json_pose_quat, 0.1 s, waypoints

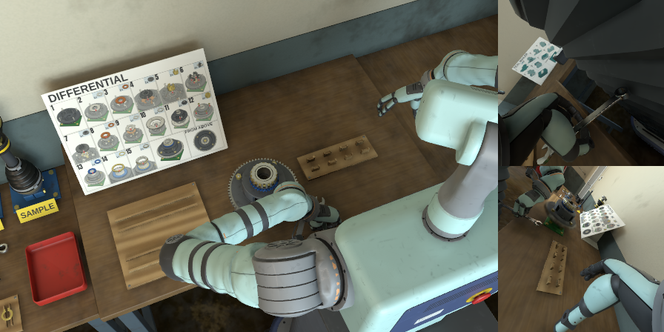R 421 -270 153, 0 1 -100, 50 86 1, 81, tips 13 -8 104, 18 86 105, 4 86 105. L 251 13 12, 2 -3 -100, 18 98 -2, 4, tips 15 -26 90, 15 -48 92, 5 -37 54. Base. Camera -170 375 1180, 49 -18 -85, -37 -93 -1
{"right": {"position": [0.421, -0.270, 0.153], "rotation": [0.001, 0.260, 0.966, 0.003], "gripper": 0.081, "thumb": [0.013, -0.008, 0.104], "index": [0.018, 0.086, 0.105], "middle": [0.004, 0.086, 0.105]}, "left": {"position": [0.251, 0.013, 0.012], "rotation": [0.012, 0.090, 0.996, -0.014], "gripper": 0.004, "thumb": [0.015, -0.026, 0.090], "index": [0.015, -0.048, 0.092], "middle": [0.005, -0.037, 0.054]}, "base": [0.000, 0.000, 0.000]}

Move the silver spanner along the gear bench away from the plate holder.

{"right": {"rotation": [0.001, 0.263, 0.965, 0.000], "gripper": 0.080, "thumb": [0.013, -0.007, 0.105], "index": [0.019, 0.085, 0.105], "middle": [0.004, 0.087, 0.105]}, "left": {"position": [0.260, -0.001, 0.016], "rotation": [0.014, 0.109, 0.994, -0.015], "gripper": 0.001, "thumb": [0.015, -0.029, 0.089], "index": [0.016, -0.045, 0.089]}, "base": [-0.001, 0.000, 0.000]}
